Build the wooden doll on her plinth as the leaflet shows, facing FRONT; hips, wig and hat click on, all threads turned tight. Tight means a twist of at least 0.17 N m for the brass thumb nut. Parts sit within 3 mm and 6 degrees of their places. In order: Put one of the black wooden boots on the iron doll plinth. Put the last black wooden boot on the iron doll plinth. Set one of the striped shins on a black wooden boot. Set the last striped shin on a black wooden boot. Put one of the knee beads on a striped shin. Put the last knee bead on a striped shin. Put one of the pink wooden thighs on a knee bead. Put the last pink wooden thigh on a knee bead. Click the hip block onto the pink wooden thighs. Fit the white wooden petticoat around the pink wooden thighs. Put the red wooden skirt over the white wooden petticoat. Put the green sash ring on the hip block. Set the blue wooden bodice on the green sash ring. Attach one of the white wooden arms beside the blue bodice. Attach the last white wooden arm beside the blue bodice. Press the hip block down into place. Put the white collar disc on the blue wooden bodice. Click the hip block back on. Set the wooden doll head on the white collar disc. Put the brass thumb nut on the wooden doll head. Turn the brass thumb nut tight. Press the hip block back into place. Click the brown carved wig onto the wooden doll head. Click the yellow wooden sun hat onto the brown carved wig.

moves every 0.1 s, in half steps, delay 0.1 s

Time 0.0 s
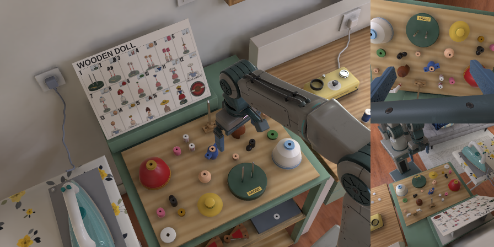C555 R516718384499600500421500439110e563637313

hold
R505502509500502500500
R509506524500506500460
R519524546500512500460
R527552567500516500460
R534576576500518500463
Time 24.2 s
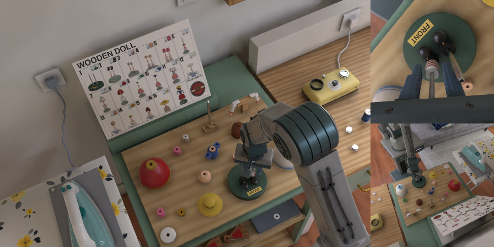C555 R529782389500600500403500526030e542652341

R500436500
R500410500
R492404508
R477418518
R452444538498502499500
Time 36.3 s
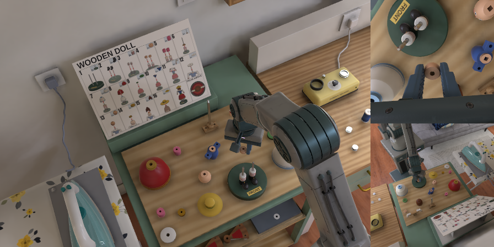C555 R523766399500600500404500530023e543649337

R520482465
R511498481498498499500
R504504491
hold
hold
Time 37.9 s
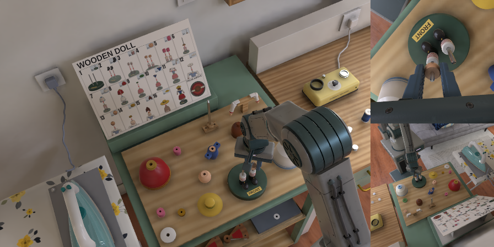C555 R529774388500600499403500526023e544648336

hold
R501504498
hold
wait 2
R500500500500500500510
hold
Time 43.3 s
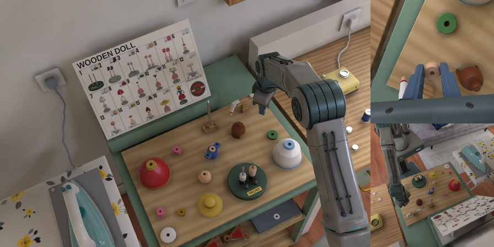C555 R543775445500600501450500414023e558670371

R461444402498478499500
R459452401498478499500
R458460398498478499500
R455466395500476500500
R455470395500476500500
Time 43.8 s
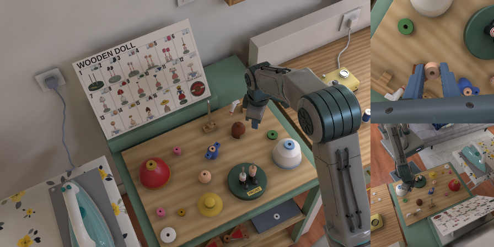C555 R533761420500600500466500406023e556653351

R455478395498476499500
R455488395498478499500
R459500401497478501500
R469510423499484502500
R478518451500488500500
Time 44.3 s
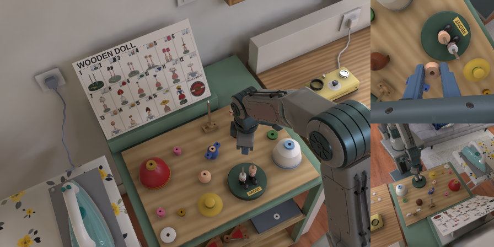C555 R522757394500600500486500401023e556644334

R489518475
R496514489
R499508497
hold
hold
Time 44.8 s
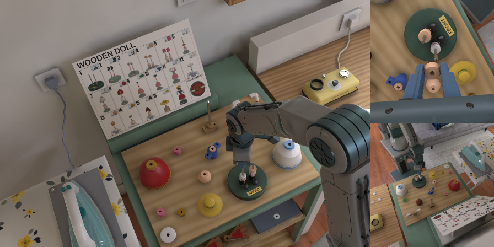C555 R519761387500600500491500400023e555644333

hold
R508510492
R515522487
R512528488
R504528495
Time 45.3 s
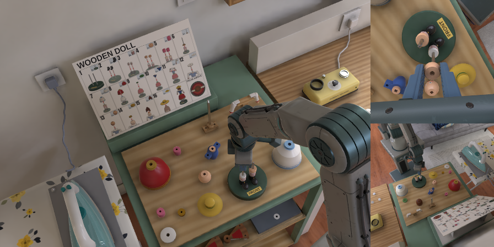C555 R521764385500600500491500400023e555644333

R501532498
R500538500
R500546500
R500550500
R500542500
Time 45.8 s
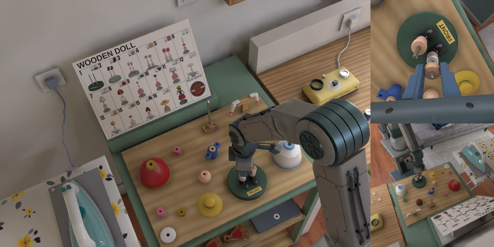C555 R521773385500600500491500400023e552646338

R500526500
R500512500
R500504500
hold
hold
R500500500500500500510
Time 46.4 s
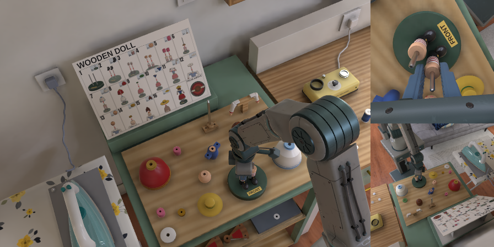C555 R521778385500600500491500400023e550649342

hold
hold
hold
R500486500
R500464500
R500438500
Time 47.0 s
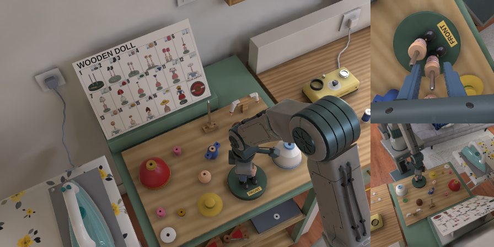C555 R521777385500600500491500400033e550649341

R497420501
R479420513500502500500
R450438533500506500500
R423466549498510499512
R406490559498512499500
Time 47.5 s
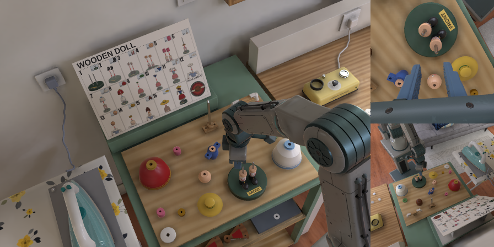C555 R516760387500600501489501401033e554644333

R399508560500514500500
R398518562500514500500
R398528562500514500500
R401534561501514503500
R402544557501514503500
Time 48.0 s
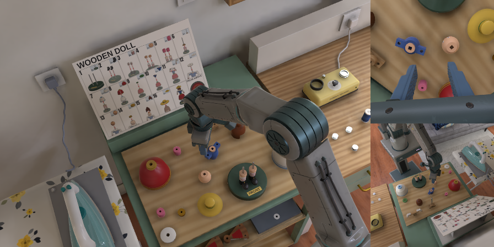C555 R489762404501600499477500403045e539656347

R407552557502512501500
R413564553500510500500
R424576547502510501500
R445576535502508501500
R467566520
